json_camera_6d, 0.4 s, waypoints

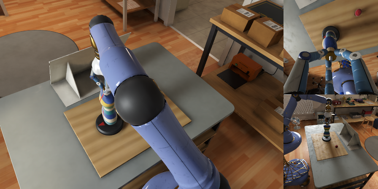R -135 -31 823, -6 66 74, 97 21 -10, 23, tips 0 -18 145, 15 10 145, -22 5 146. Base. Camera 861, 6 -66 -74
{"arm": {"position": [-0.135, -0.031, 0.823], "rotation": [0.220, -0.719, 0.660, 0.973, 0.205, -0.101], "gripper": 0.023, "thumb": [0.000, -0.018, 0.145], "index": [0.015, 0.010, 0.145], "middle": [-0.022, 0.005, 0.146]}, "base": [0.000, 0.000, 0.000]}

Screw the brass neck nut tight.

{"arm": {"position": [-0.134, -0.030, 0.820], "rotation": [0.169, -0.728, 0.664, 0.984, 0.167, -0.067], "gripper": 0.028, "thumb": [0.000, -0.020, 0.145], "index": [0.021, 0.008, 0.146], "middle": [-0.023, 0.011, 0.146]}, "base": [0.000, 0.000, 0.000]}
